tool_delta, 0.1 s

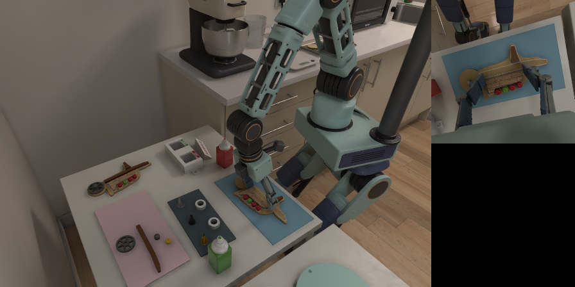R 129 671 640, 23 97 13, 55 -2 -84, 93. Base. Camera 703, -1 60 80, 100 1 0

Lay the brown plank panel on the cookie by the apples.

R501499500500500500497 B500500500
